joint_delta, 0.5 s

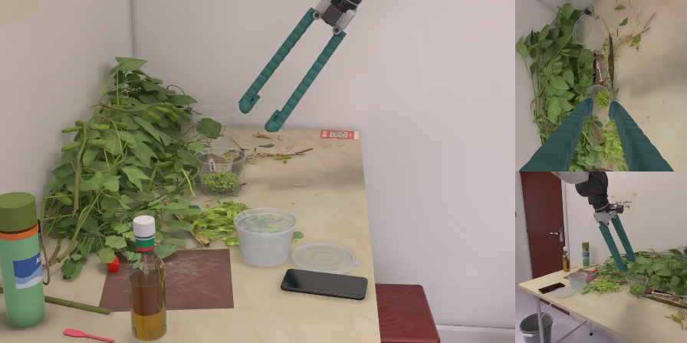R joints 8 11 103 0 32 -90, 948 -125 201, 56 -8 -83, -82 12 -56, 45. Torso joints 145. Camera 802 1517 674, 9 -93 -35, -100 -10 1

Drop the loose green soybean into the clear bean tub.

done
